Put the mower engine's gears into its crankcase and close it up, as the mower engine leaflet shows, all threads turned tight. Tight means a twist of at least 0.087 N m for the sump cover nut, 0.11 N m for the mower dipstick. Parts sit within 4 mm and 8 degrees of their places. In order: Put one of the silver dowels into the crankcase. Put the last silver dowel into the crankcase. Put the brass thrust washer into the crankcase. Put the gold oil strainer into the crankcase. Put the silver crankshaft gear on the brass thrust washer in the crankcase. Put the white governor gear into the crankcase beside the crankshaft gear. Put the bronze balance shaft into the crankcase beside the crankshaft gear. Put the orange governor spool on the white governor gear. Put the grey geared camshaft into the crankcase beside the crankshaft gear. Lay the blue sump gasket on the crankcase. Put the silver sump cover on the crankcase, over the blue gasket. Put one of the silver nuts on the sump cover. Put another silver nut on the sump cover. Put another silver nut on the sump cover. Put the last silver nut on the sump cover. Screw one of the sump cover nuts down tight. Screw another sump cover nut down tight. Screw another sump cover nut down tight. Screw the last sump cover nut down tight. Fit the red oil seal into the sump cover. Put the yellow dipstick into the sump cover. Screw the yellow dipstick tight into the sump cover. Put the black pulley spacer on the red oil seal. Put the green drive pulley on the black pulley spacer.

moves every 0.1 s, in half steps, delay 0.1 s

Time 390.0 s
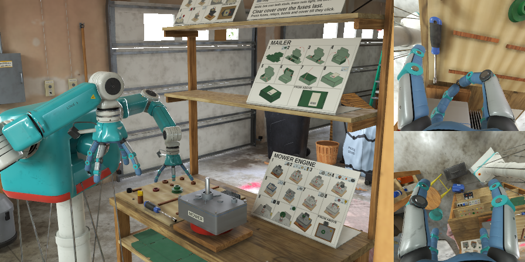C512 R445574494501600500532500595126t500427623i572500623m500572623r428500623e389550460 L474646681499600502491498600005t500509610i580500619m500490610r418500619e440563740

L552446406500490498500r501500500
L541444400500490500500
L532442395500490500500r503500502
L519442394500490498500r503500502
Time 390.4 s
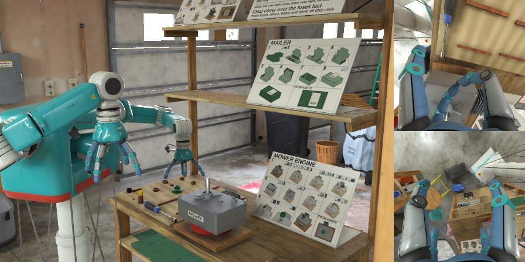C512 R445574494501600499532500595126t500427623i572500623m500572623r428500623e389550460 L485634660499600501483499599005t500509610i579500620m500491610r418500619e456580728

L513442393500490498500e581500406
L513444393500490500500e579468406
L514446391500490500500r500500499e572452404
L520450390498490500500e562452393
